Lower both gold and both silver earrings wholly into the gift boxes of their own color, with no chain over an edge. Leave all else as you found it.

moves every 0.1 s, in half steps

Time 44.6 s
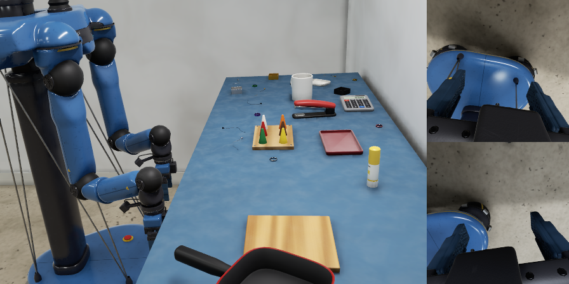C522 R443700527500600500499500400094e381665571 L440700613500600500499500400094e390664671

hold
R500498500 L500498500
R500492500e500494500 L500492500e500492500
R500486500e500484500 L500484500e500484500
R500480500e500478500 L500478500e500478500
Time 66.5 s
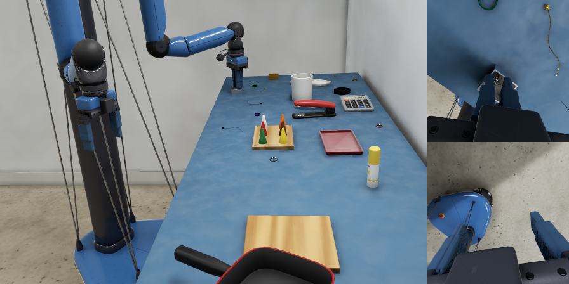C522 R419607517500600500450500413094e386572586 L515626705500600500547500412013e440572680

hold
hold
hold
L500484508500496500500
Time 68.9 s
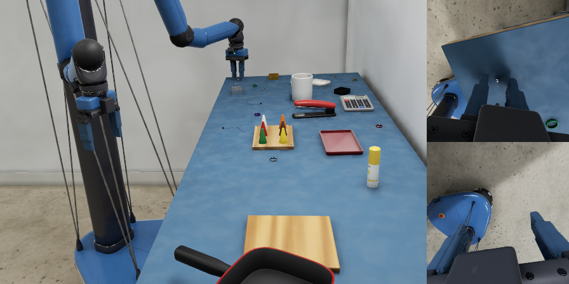C522 R419607517500600500450500413094e386572586 L518629757500600500586500449028e461567701

L501518499
L501514499
L500508500
L500504500
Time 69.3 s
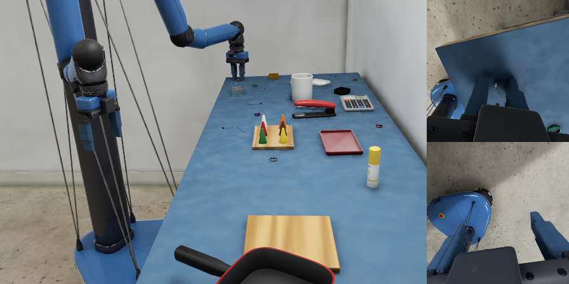C522 R419607517500600500450500413094e386572586 L518631757500600500586500449028e461567701

hold
L500502500500500500472
hold
hold
hold
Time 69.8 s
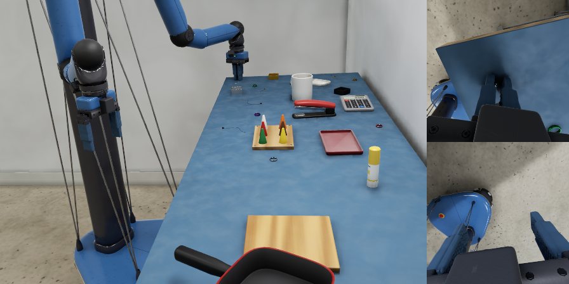C522 R419607517500600500450500413094e386572586 L518631757500600500586500449006e461567701

hold
hold
hold
hold
L498490490
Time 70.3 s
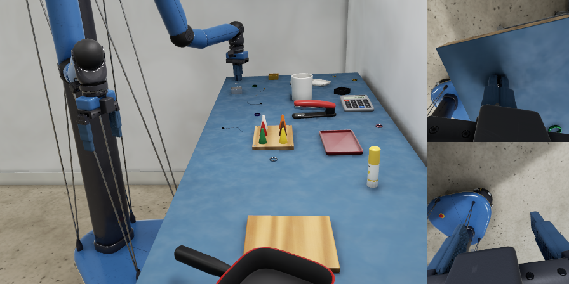C522 R419607517500600500450500413094e386572586 L518631757500600500586500449004e461567701

L493476478
L487460467
L482448457
L479442451
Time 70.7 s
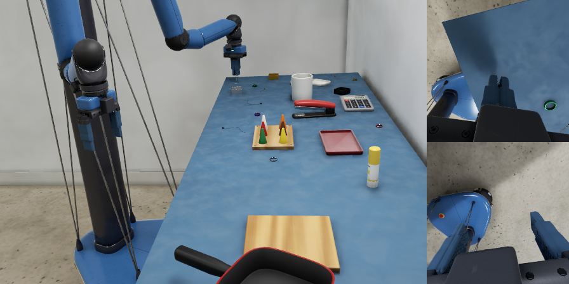C522 R419607517500600500450500413094e386572586 L515621748501600501586500449004e456569695

L481440453
L484444461
L489452471
L492458479500500500500
